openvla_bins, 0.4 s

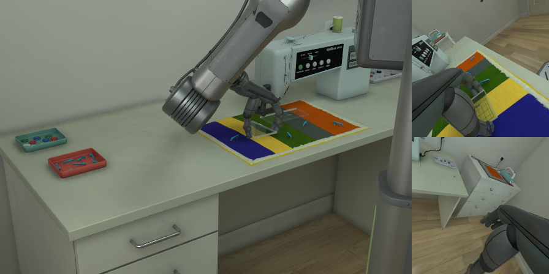R 1025 -145 1629, 0 91 40, 20 -40 90, 114, tips 18 -13 147, 25 124 148, 5 125 149, -15 125 145, -33 123 122. L 167 -20 1725, 4 93 37, -90 19 -40, 70, tips 18 -12 148, 28 -100 149, 7 -99 149, -12 -51 66, -26 -50 60. Camera 710, 0 -91 -41

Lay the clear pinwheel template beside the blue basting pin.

128 128 128 128 128 128 255 128 128 128 128 128 128 128 128 128 128 128 128 128 128 128 128 131 129 128 128 128 124 128 130 128 128 127 128 128 127 128 128 128 129 128 128 128
